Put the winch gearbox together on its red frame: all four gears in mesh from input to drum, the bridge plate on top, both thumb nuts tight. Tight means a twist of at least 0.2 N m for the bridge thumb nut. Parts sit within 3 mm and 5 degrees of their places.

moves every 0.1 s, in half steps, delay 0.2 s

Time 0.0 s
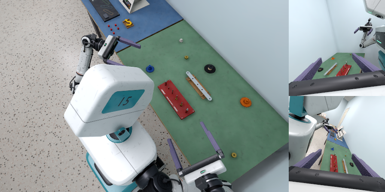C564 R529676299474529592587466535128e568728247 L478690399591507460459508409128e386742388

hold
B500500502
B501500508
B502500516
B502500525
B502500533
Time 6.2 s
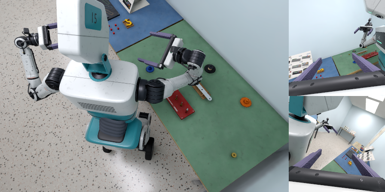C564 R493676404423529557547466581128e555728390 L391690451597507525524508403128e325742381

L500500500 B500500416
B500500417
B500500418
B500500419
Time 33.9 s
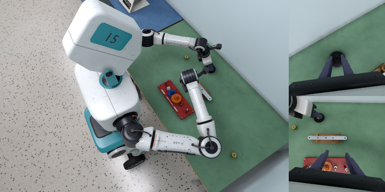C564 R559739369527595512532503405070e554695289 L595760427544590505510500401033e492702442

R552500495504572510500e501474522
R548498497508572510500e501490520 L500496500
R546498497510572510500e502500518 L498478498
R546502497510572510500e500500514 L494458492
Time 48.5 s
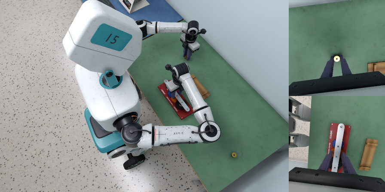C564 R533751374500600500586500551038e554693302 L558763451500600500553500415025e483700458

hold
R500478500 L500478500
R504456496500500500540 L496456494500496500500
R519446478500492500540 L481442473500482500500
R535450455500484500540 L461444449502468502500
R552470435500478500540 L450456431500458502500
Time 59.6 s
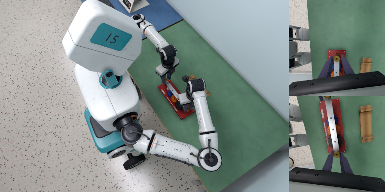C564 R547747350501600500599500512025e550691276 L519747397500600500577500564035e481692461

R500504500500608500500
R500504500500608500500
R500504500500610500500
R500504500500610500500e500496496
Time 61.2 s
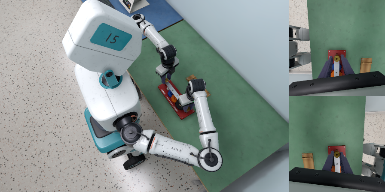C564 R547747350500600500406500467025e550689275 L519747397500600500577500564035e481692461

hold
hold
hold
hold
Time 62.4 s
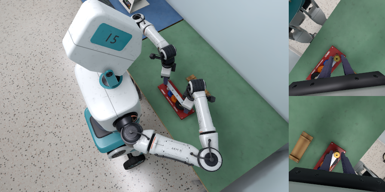C564 R547747350500600500453499412035e550690275 L519747397500600500512500599035e481692461

R500500500502388500500 L500500500500390500500
R500500500500390500500 L500500500500390500500
R500500502500390500500e502496500 L498500500500390500500
R500500500500390500500 L500500500500390500500
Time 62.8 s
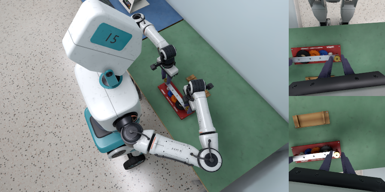C564 R547747349500600500534500406035e550691275 L519747397500600500435500576035e481691461

R500500500500390500500 L500500500500390500500e500494502
R500500500500388500500 L500500500500388500500
R500500500500388500500 L500500500500388500500
R500500500500390500500 L500500498500390500500
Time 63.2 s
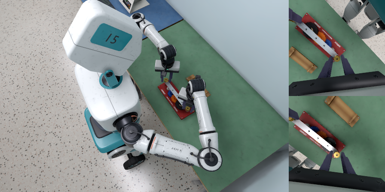C564 R547747350500600500593500462035e550690276 L519747397500600500400500503035e481690461

R500500500500390500500 L500500498500390500500
R500500500500390500500e500496500 L500500500500390500500
R500500500500390500500 L500500500500390500500
R500500500500388500500 L500500500500388500500
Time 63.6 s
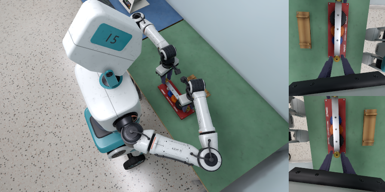C564 R547747350500600500590500543035e550692276 L519747397500600500431500428035e481690461

R500500500500388500500 L500500500500388500500
R500500500500390500500 L500500500502390500500
R500500500500390500500 L500500500502390500500
R500500500500390500500 L500500500500390500500
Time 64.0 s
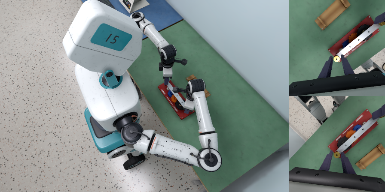C564 R547747350500600500528500596035e550692276 L519747397500600500508500400035e481689461

R500500500498390500500e502494500 L500502502500390500500
R500500500498390500500 L500500500500390500500e498488502
R500500500500388500500 L500500500500388500500
R500500500500388500500 L500498500500388500500
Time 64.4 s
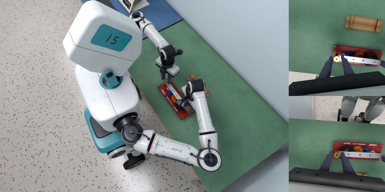C564 R547747350500600500448500586035e550692276 L519747397500600500579500438035e481689461

R500502500500390500500 L500502500500390502500
R502500500500414500500 L500500500500414500500
R500500498500458500500 L500500500502458500500
R500500500 L500500500
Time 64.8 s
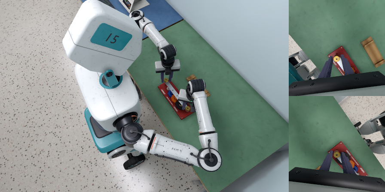C564 R547747350500600500402500521035e550692276 L519747397500600500599500515035e480687461

hold
R500500500500502500465 L500500500500502500465
hold
R500500500500500500500
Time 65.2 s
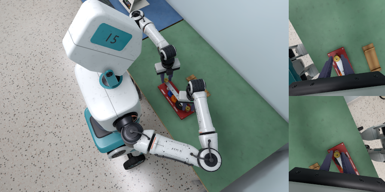C564 R547747350500600500401500511035e550692276 L519747397500600500597500525035e481686461

hold
hold
hold
R500500500500524500500 L500500500500524500500
R500500500500570500500 L500500500498568500500
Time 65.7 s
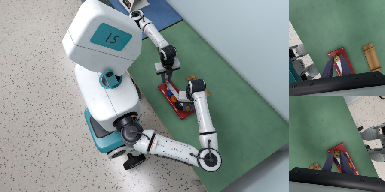C564 R547747350500600500401500511025e550692276 L519747397500600500597500525025e481686461

R500500500500600500500 L500500500498600500500
R500500500500610500500 L500500500500610500500
R500500500500610500500 L500500500500612500500
R500500500500610500500 L502500500500612500500
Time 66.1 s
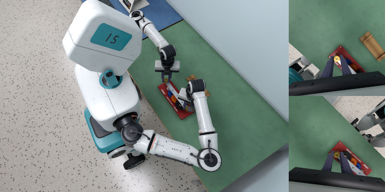C564 R547747350500600500415500553025e550692275 L519747397500600500598500481025e480687461

R502500500500612500500 L502500500500610500500
R502500500500612500500e500494498 L502500500500610500500
R502500500500610500500 L502500500500610500500
R500500500500610500500 L502500500498612500500
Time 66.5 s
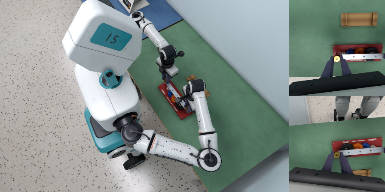C564 R547747350500600500482500598025e550693276 L519747397500600500552500414025e481688461

R500500500500612500500 L502500500498612500500
R500502500500612500500 L502500500500610500500
R500502500500610500500e500494498 L502500498500610500500
R500502500500610500500 L502500498498612500500
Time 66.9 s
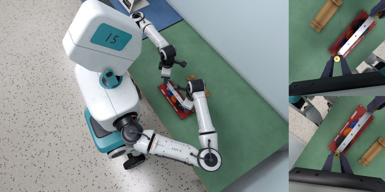C564 R547747350500600500561500579025e550692276 L519747397500600500471500404025e481689461

R500502500500612500500 L502500498498612500500
R500502500500612500500 L502500498498610500500
R500502500500610500500 L502500498498610500500
R500502500500610500500e500494498 L500500498498612500500
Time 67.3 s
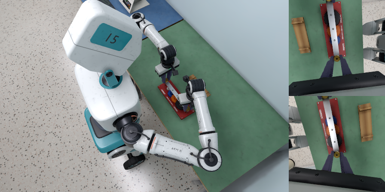C564 R547747350500600500600500508025e550691276 L519747397500600501410500457025e481690461

R500502500500612500500 L500500498498612500500
R500502500500612500500 L500500498498612500500
R500502500500610500500 L500500498500610500500
R500502500500610500500 L500502498500610500500
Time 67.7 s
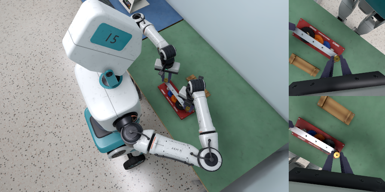C564 R547747350500600500573500431025e550690276 L519747397500600500408500538025e481691461

R500502500500612500500 L500502498500612500500
R500502500500612500500e500494498 L500502498500612500500
R500502500500610500500 L500502498500612502500
R500502500500610500500 L500502500500610502500
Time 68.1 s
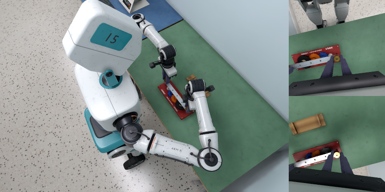C564 R547747350500600500498500400025e550691275 L519747397501600500466500594025e481691461

R500502500500612500500 L500502500500610500500
R500502500500612500500 L500502500498612500500
R500502500500586500500e500494498 L500502500498586500500e498504504
R500502500500542500500 L500502500500542500500
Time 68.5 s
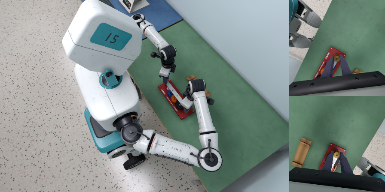C564 R547747350500600500425500434025e550690275 L519747397500600500547500588025e481692461

hold
hold
R500502500500498500510 L500500500500498500510
R500502500500498500509
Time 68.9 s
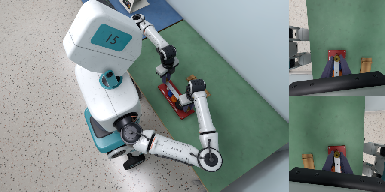C564 R547747350500600500405500469025e550689275 L519747397500600500578500563025e481692461

L500500500500500500500
hold
hold
L500500500
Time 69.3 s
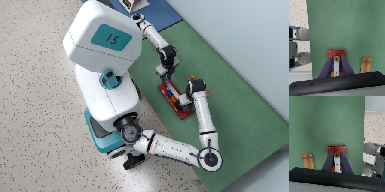C564 R547748350500600500405500468034e550689275 L519747397500600500577500563035e481692461

R500498500500492500500 L500500500500492500500
R500498500500454500500 L500500500500454500500
R500500500500412500500 L500500500500412500500
R500500500500392500500 L500500500500392500500
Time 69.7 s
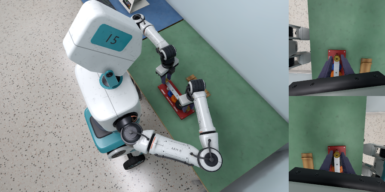C564 R547748350500600500408500462034e550689275 L519747397500600500573500568035e481692461

R502500500500390500500 L500500500500390500500
R500500500500390500500e500498500 L500500500500390500500
R500500500500388500500 L500500500500388500500
R500500500500388500500 L500500500500388500500
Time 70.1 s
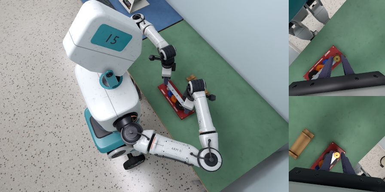C564 R547748350500600500462500407034e550690275 L519747397500600500503500600035e481692461

R500500500500390500500 L500502500500390502500
R500500502502390500500 L500500500500390502500
R500500500502388500500 L500500500500388500500
R500500500500388500500e500500498 L500500500500388500500
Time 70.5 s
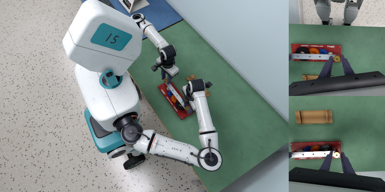C564 R547747350500600500543500410034e550690276 L519747397500600500428500569035e481691461

R500500500500390500500 L500500500500390500500
R500500500500390500500 L500500500500390500500
R500500500500388500500 L500500500500388500500
R500500500500388500500e500498498 L500500500500388500500
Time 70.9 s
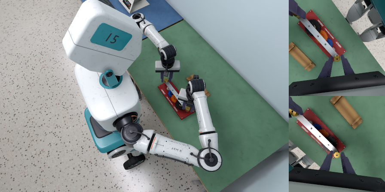C564 R547747350500600500596500472034e550691275 L519747397500600500400500492035e481691461

R500500500500390500500 L500500500502390500500
R500500500500390500500 L500498500502390500500
R500500500500388500500 L500498500500388500500
R500500500500388500500 L500500500500388500500e498492502
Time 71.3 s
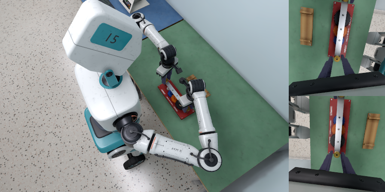C564 R547747350500600500585500552034e550691275 L519747397500600500439500421035e481690461

R500500500500390500500 L500500500500390500500
R500500500500390500500e500496498 L500500500500390500500
R500500500500388500500 L500500500500390500500
R500498500500388500500 L500500500502388500500
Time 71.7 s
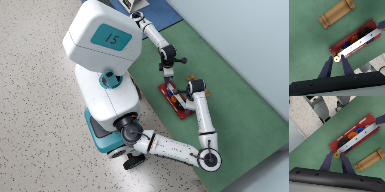C564 R547747350500600500518500598034e550692275 L519747397500600500518500402035e481689461

R500500500500390500500 L500500500502388500500
R500500500500390500500 L500500500500390500500
R500500500500388500500 L500500500500390500500
R500500500500388498500 L500498500500388500500
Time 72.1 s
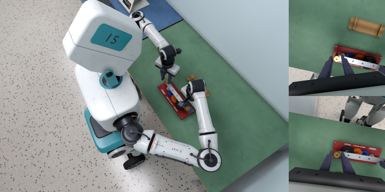C564 R547747350500600500439500579034e550692275 L519747397500600500585500448035e481688461

R500500500500396498500e500496500 L500498500500396500500
R500500500500436500500 L500500500500436500500
R500500500500478500500 L500502500500478500500
R500500500
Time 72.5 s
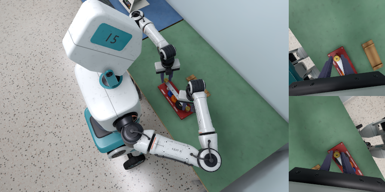C564 R547747350500600500401500514034e550693276 L519747397501600500598499522035e480687461

R500500500500500500466 L500500500500500502465
hold
R500500500
hold
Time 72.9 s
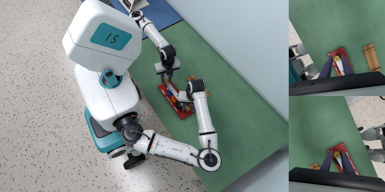C564 R547747350500600500400500510034e550693276 L519747397500600500597500526035e480687461

hold
hold
R500500500500508500500 L500500500500508498500
R500500500500546500500 L500500500500546498500
